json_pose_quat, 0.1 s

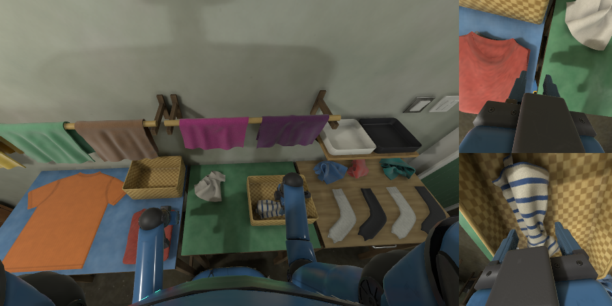R 441 -276 838, 0 0 -100, 100 -2 0, 78. L 379 233 897, 34 -1 -94, 0 -100 1, 37. Base. Head -3 52. Camera 105 -4 1684, 62 -3 -78, -5 -100 0
{"right": {"position": [0.441, -0.276, 0.838], "rotation": [0.001, 0.714, 0.700, -0.001], "gripper": 0.078}, "left": {"position": [0.379, 0.233, 0.897], "rotation": [0.003, 0.985, 0.000, 0.173], "gripper": 0.037}, "base": [0.000, 0.000, 0.000], "head": [-0.053, 0.900]}

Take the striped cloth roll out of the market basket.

{"right": {"position": [0.441, -0.276, 0.833]}}
